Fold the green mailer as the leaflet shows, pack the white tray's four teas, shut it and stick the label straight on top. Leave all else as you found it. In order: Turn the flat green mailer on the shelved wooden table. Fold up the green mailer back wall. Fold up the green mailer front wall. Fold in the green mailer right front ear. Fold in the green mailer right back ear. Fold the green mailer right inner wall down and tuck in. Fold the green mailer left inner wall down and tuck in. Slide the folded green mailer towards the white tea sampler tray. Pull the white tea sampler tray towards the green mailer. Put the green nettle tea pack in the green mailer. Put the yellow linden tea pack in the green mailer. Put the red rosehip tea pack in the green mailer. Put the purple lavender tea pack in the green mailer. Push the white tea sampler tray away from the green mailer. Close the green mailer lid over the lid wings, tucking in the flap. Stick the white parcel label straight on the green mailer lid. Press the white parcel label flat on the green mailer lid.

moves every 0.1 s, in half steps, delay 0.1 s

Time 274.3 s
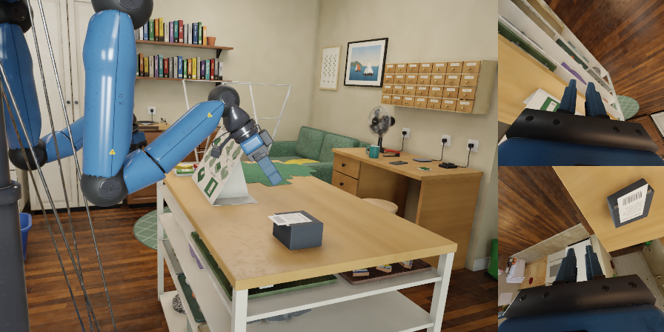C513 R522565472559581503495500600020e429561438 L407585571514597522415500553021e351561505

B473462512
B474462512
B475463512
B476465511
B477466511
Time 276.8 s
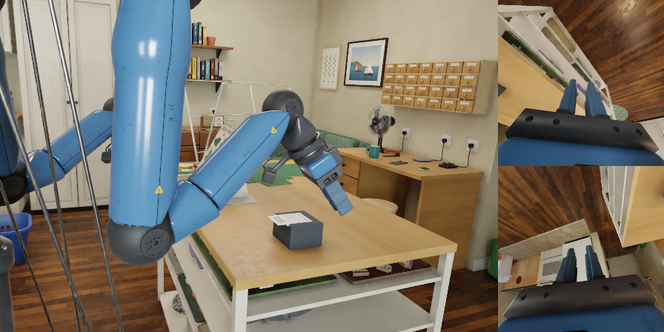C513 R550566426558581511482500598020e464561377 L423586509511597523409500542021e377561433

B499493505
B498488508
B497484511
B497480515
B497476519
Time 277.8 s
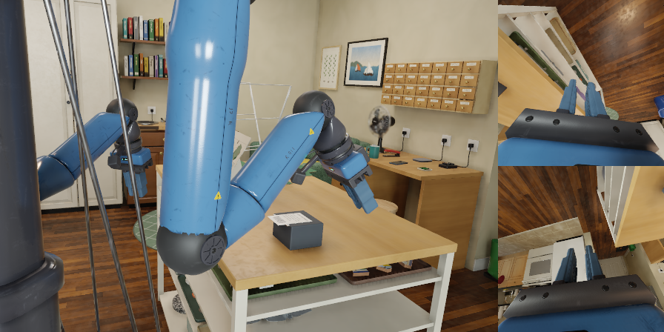C513 R566565431556581518469500595020e488561371 L429586496508597525404500529021e394561415

B494455534
B494452536
B494451537
B494449538
B494447540
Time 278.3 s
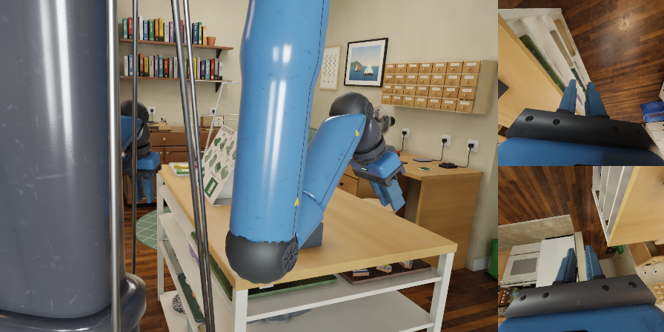C513 R583565438553581526456500590020e513561368 L438586483504597526401500515021e414561398

B494446540
B494446541
B494446541
B493446541
B493446540
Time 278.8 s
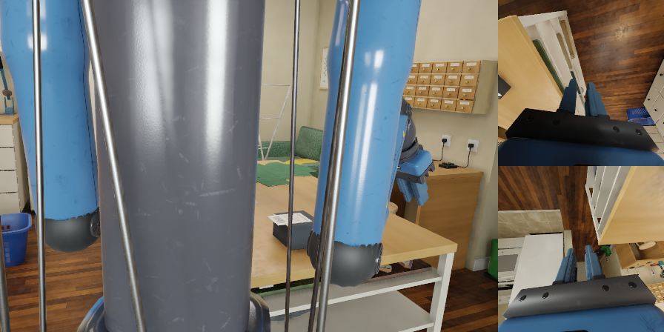C513 R598566448548581533443500582020e536561369 L448585472501597526400500501021e434561386

B494447539
B494449538
B494451537
B494453536
B495456534
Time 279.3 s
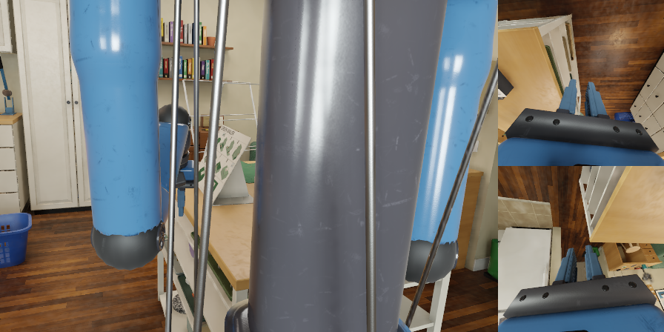C513 R614566462542581541431500572020e568561374 L462585461496597526401500485021e465561373

B495458531
B495461529
B495465527
B496469523
B496473520
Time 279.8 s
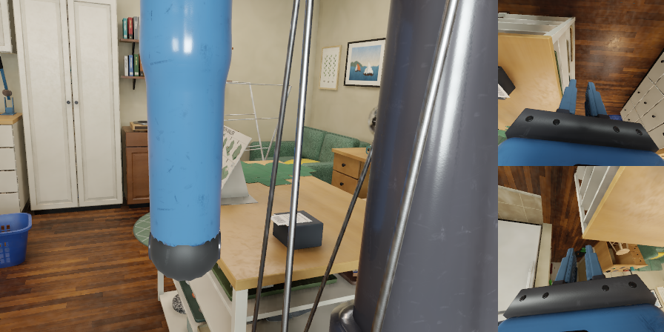C513 R622566472538581545424500565020e584561379 L471585456494597525403500475021e481561369

B497477518
B498481515
B498485511
B498490507
B499495504
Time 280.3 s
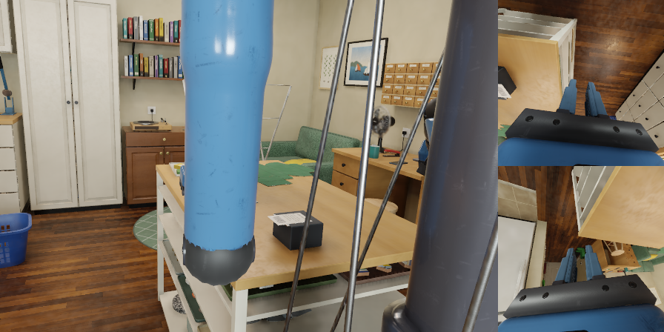C513 R626566478535581547420500560020e595561384 L477586453492597525405500469021e493561367

B500497502
B500495501
B501491500
B501486501
B502480502
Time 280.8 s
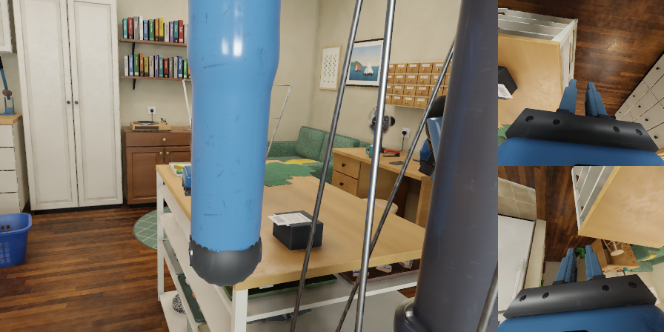C513 R628565479535581547420500560020e597561385 L478586454493597525405501469021e496561367

B502474502
B502469503
B503466503
B503462504
B503457504
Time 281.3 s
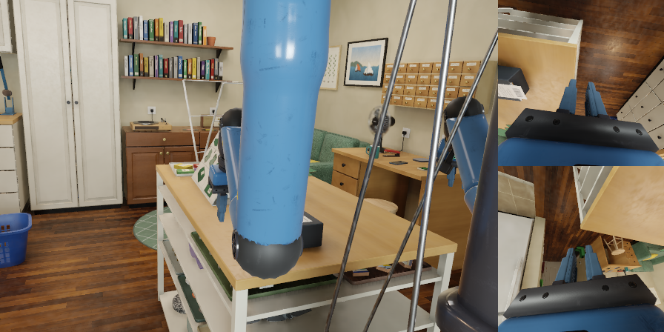C513 R644565488535581548419500559020e615561393 L495586460492597525405500467021e514561374

B504453504
B505450505
B504447505
B504445505
B505443506
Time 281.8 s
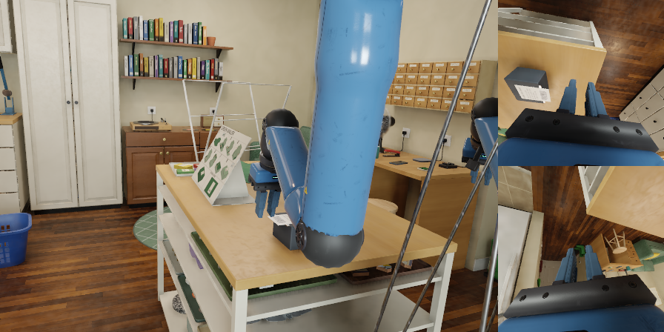C513 R668566501534581548418500557020e641561406 L520586470491597524406500466021e540561385

B505441506
B505439506
B505438506
B506437506
B506438506
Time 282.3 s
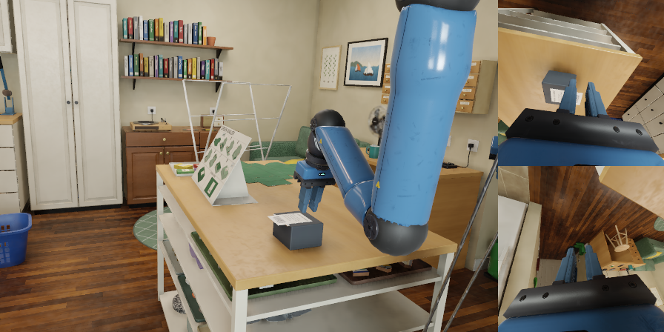C513 R693565515533581549417500555020e665561418 L545586482491597524407500464021e564561395

B505439506
B504439505
B505440505
B505442506
B505445506
